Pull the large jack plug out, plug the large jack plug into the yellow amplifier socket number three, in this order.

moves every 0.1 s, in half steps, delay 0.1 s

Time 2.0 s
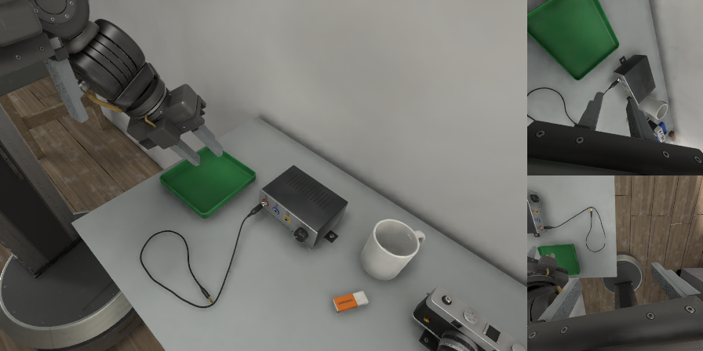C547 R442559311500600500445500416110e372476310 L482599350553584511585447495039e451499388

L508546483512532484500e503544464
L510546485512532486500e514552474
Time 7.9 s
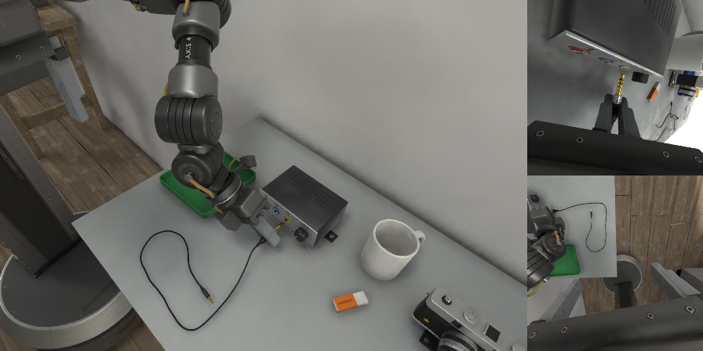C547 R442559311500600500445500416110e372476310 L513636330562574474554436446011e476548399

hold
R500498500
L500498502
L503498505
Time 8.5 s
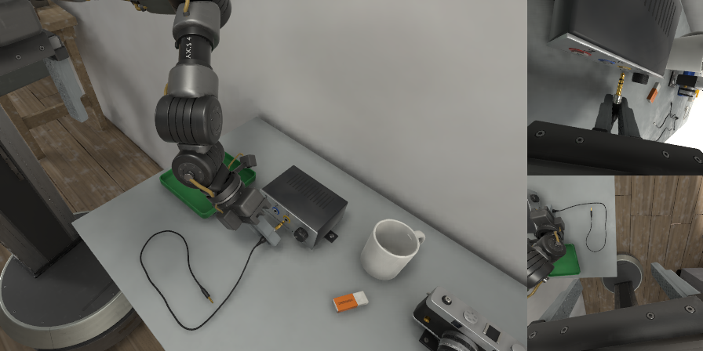C547 R442559311500600500445500416110e372476310 L513636331562574474554436446011e476548400

L512500512
L516500516
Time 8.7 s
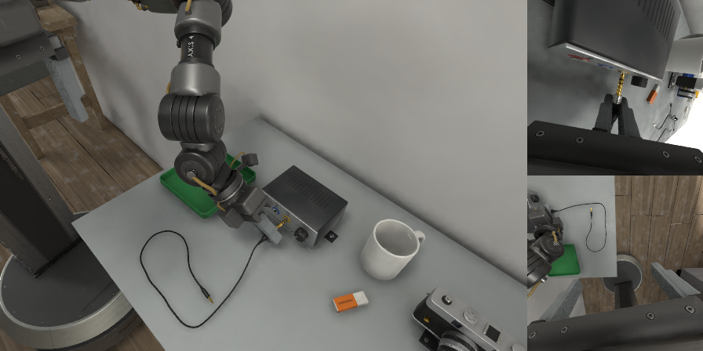C547 R442559311500600500445500416110e372476310 L514636332562574474554436446011e476548401

L518498519
L520498519
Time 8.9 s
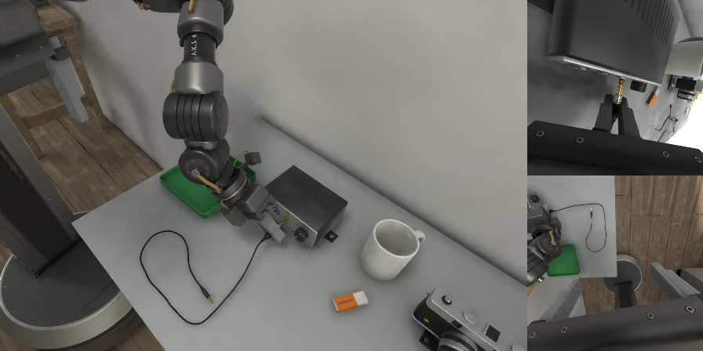C547 R442559311500600500445500416110e372476310 L515636333562574474554436446011e477548402

L523500523
L523498521
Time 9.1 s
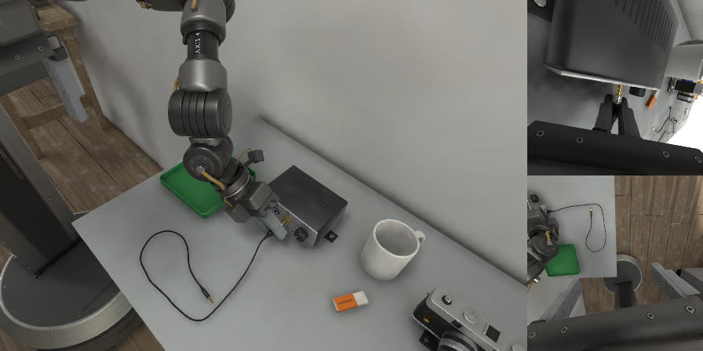C547 R442559311500600500445500416110e372476310 L517636335562574474554436446011e478548404

L525500524
L523500521e502494512
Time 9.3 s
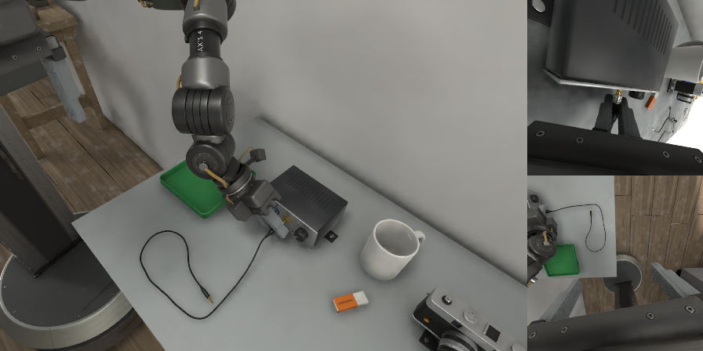C547 R442559311500600500445500417110e372476310 L517636335561574473554436446011e478548406

Re500500500 L518500517e503492507
hold
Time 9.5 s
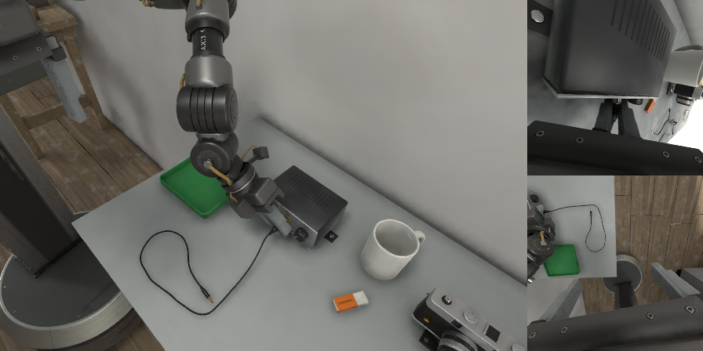C547 R442559311500600500445500416110e372475310 L519636337561574473554436446011e479548407

L509500509
L500500500
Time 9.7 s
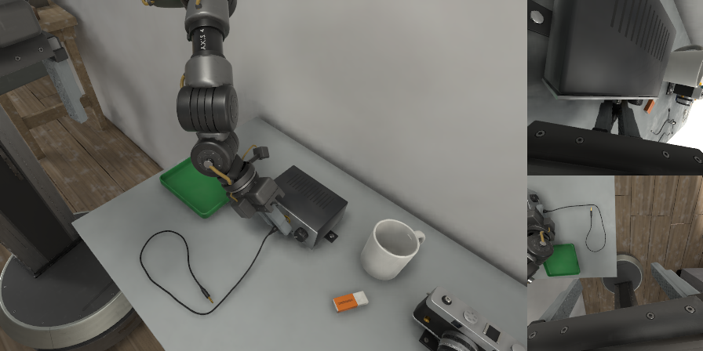C547 R442559311500600500445500416110e372476310 L519636337562574473554435446011e479547407

L497500495
R500500502 L495498493
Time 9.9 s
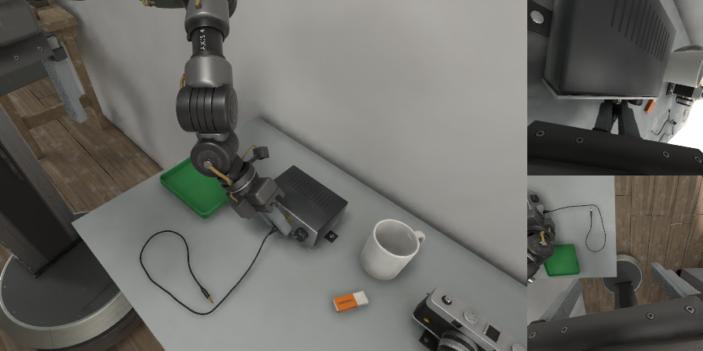C547 R442559311500600500445500416110e372476310 L519636337562574474554436446011e478547406

hold
L494498497
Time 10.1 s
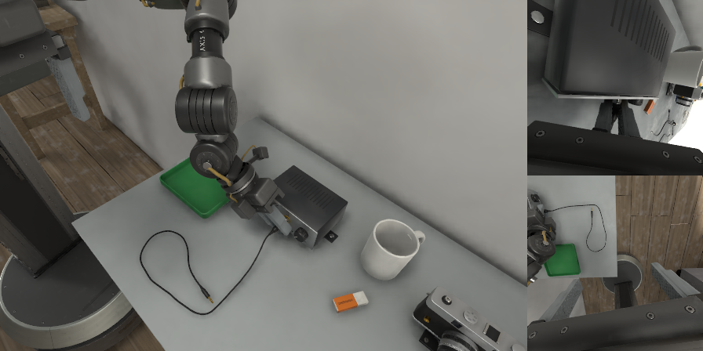C547 R443559312500600500445500416110e372476310 L519636337562574474554435446011e478548405

L495498495
hold
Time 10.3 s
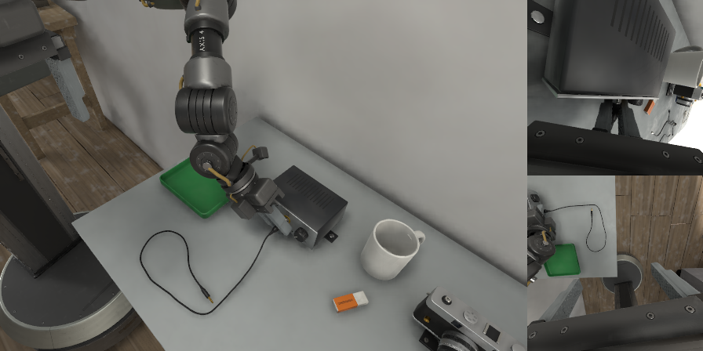C547 R442559312500600500445500416110e372476310 L519636337562574474554436446011e478548405

L498498498
L500498500500502500513
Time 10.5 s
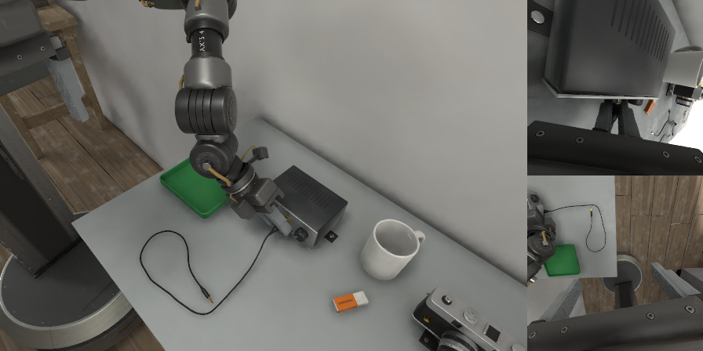C547 R442559312500600500445500416110e372476310 L519636337562574474554436446011e478548405

hold
L502498502
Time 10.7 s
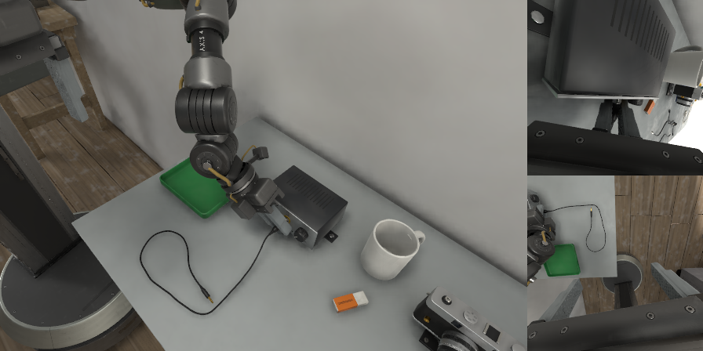C547 R442559311500600500445500417110e372476310 L519636337562574474554436446011e478548406

hold
L500498502
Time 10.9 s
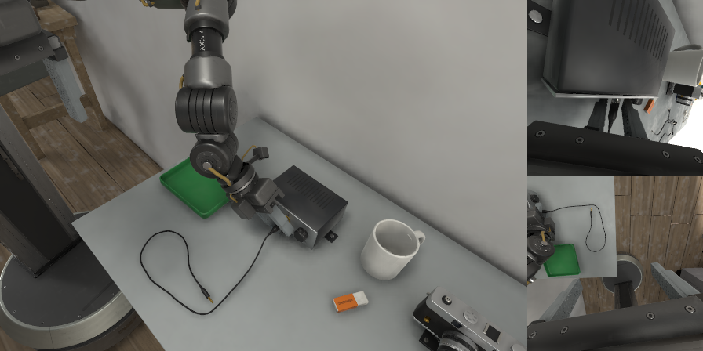C547 R442559311500600500445500417110e372476310 L519636337562574474554436445024e478548406

R500500500 L490490503
L479478505
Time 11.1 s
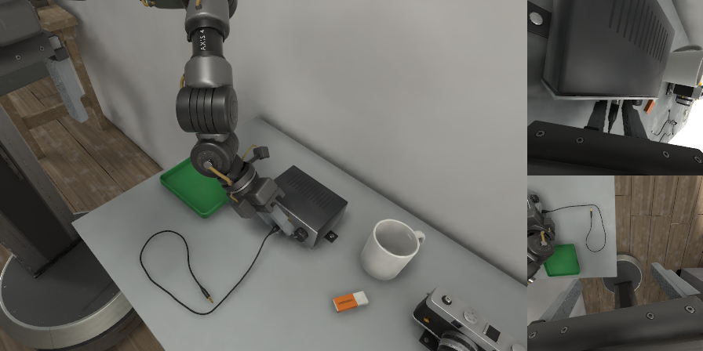C547 R442559311500600500445500416110e372476310 L519636337562574474554436445024e478547406

L465464507500498498500
L454452508503496496517e492460485
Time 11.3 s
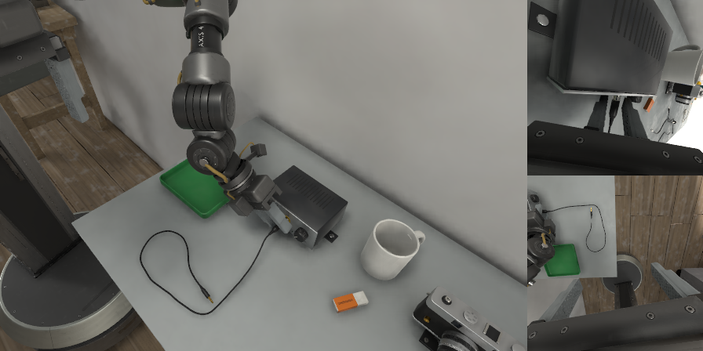C547 R442559311500600500445500416110e372476310 L517634337562574474554436445024e478546407

L449444505507492495500
L450438499509490493532
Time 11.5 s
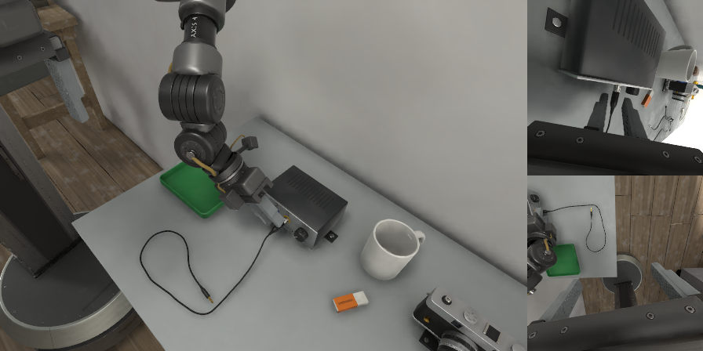C547 R442559311500600500445500416110e372476310 L512629338563573475553435446024e478542406

L450442493509488491500
L453446491509488491512e459452432
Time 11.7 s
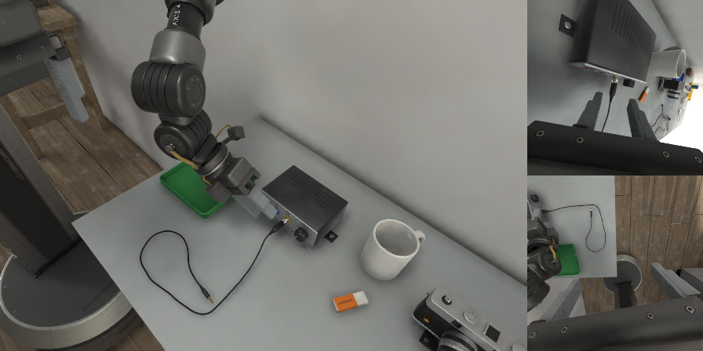C547 R442559311500600500445500416110e372476310 L507623338566572479554435446048e476538402

L461460490509490493500e457452435
L473472492507494495500e461458448
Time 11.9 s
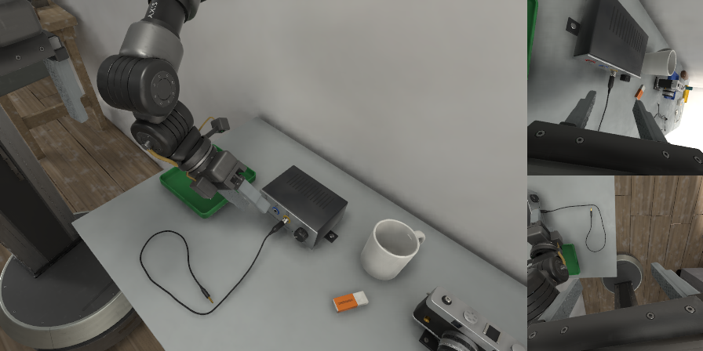C547 R442559311500600500445500416110e372476310 L502617337569571484554435446060e472533395

L484486496e474476468
L496496499500498498500
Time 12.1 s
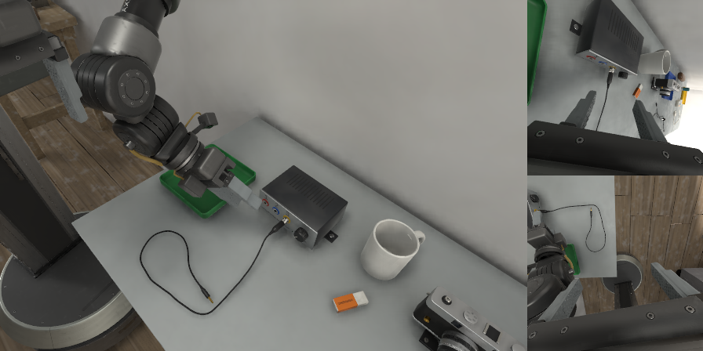C547 R442559311500600500445500416110e372476310 L499614337571570487554435446060e468529390

L500502502
hold
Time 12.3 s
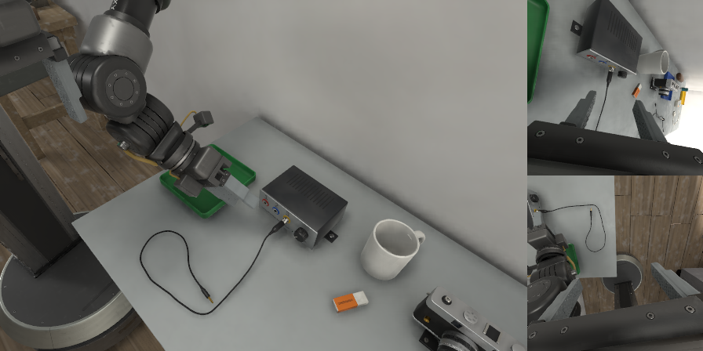C547 R442559311500600500445500416110e372476310 L498614336571569488554435446060e467527388

hold
hold
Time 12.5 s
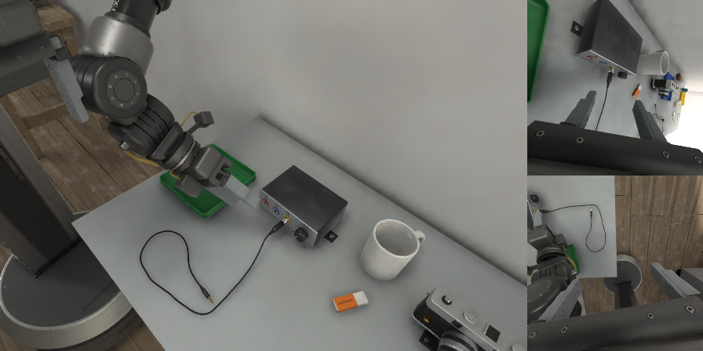C547 R442559311500600500445500416110e372476310 L498614337571569488554435446060e467527388

hold
hold
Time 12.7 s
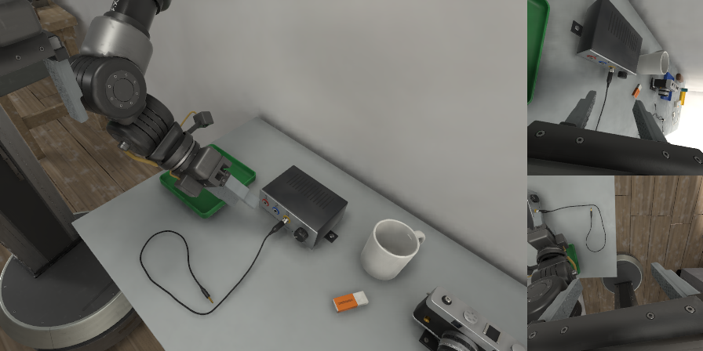C547 R442559311500600500445500416110e372476310 L498614337571569488554435446060e466527388

L500500500
hold
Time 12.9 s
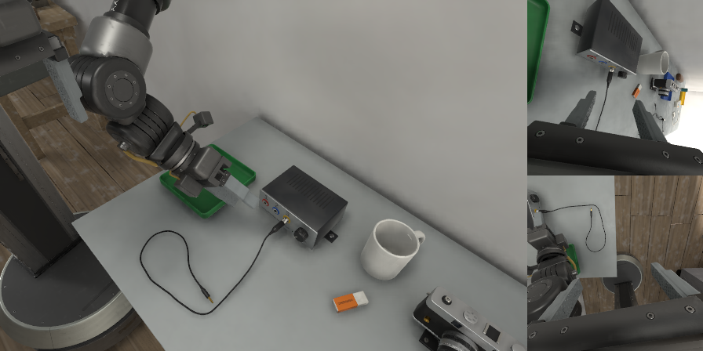C547 R442559311500600500445500416110e372476310 L498614337571569488554435446060e466527388

hold
hold
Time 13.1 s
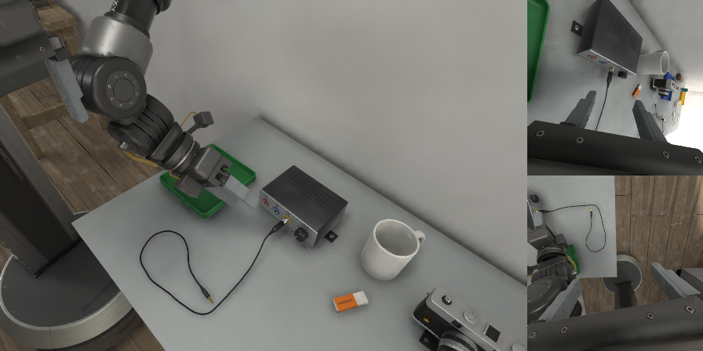C547 R442559311500600500445500416110e372476310 L498614336571569488554435446060e466527388

hold
hold
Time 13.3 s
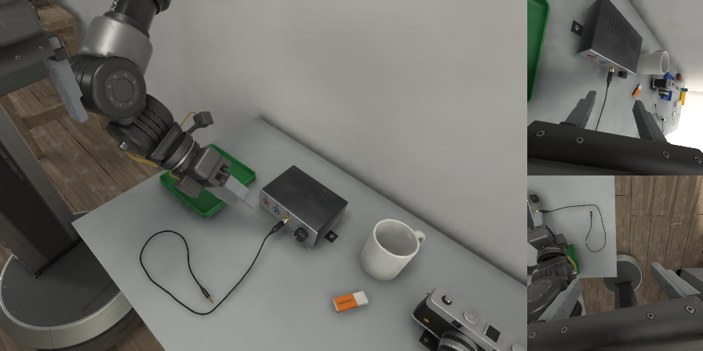C547 R442559311500600500445500416110e372476310 L498614336571569488554435446060e466527388

hold
hold
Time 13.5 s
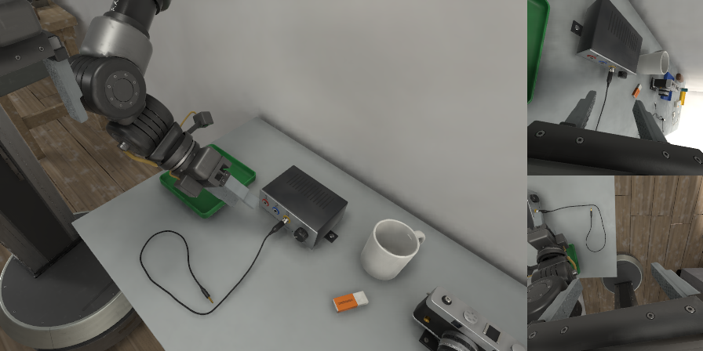C547 R442559311500600500445500416110e372476310 L498614336571569488554435446060e466527388

done
